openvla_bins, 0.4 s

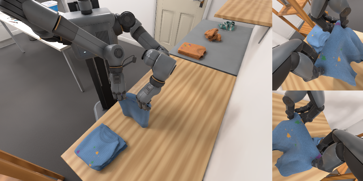R -70 28 690, 0 57 82, 8 82 -57, 7, tips 15 32 124, 24 57 125, 6 55 126, -13 49 121. L 48 65 650, 15 61 78, 82 -52 25, 6, tips 18 -35 123, 25 -60 125, 6 -54 126, -13 -49 121. Camera 733, -3 -68 -73

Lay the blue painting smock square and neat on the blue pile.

154 122 133 128 118 117 0 128 128 128 128 128 128 128 128 128 128 128 128 159 118 137 128 118 117 1 128 128 128 128 128 128 128 128 128 128 128 128
